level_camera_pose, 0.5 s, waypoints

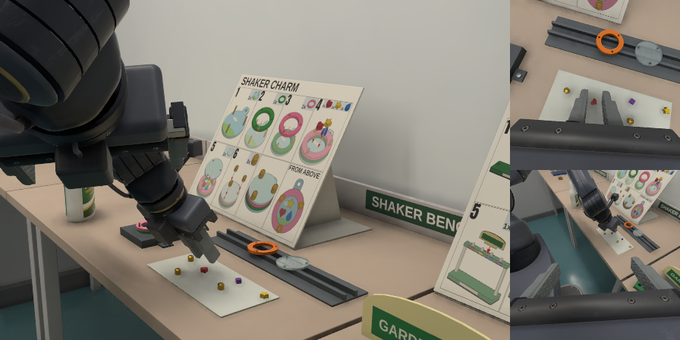R -126 105 467, -11 51 85, 98 -8 17, 110. L -76 334 851, 39 81 44, 75 0 -66, 21. Camera 370, 0 23 97, 100 -1 0
R468526367489551585598492517110 L481583463539581544575500434021

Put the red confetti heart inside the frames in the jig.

R469526367 L480588462537581546577500437021
